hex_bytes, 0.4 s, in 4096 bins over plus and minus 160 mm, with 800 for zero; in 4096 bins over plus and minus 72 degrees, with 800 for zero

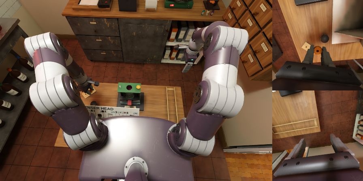R 312 621 501, 0 100 0, 5 0 100, 83. L -324 755 379, -1 100 0, -35 0 -94, 27. Base. Head 3 63. Camera 934, 0 89 45, 100 0 0

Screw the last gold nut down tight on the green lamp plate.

7FB7FF8018008008001CFBA871A5858097FD51FFFF800800800800800
